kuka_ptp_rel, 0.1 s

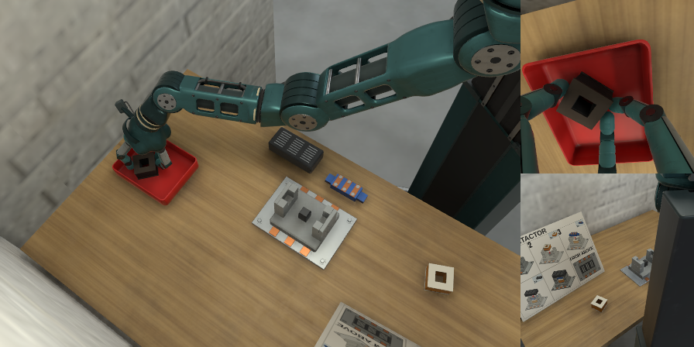R joints 33 42 51 21 -55 150, 600 -295 28, 7 1 -100, -99 16 -7, 37, tips 0 -60 152, 9 5 153, -9 5 147. Torso joints 745. Base. Camera 549 334 1047, -14 -43 -89, -92 40 -5

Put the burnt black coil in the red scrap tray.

PTP_REL {A1 -0.04, A2 -0.12, A3 2.85, A4 -0.68, A5 -2.53, A6 1.21}
GRIP(47.2)
SET_thumb({thumb_x 0.0, thumb_y -3.3, thumb_z 0.0})
SET_index({index_x 4.4, index_y 3.2, index_z 1.0})
SET_middle({middle_x -5.5, middle_y 3.3, middle_z 2.1})
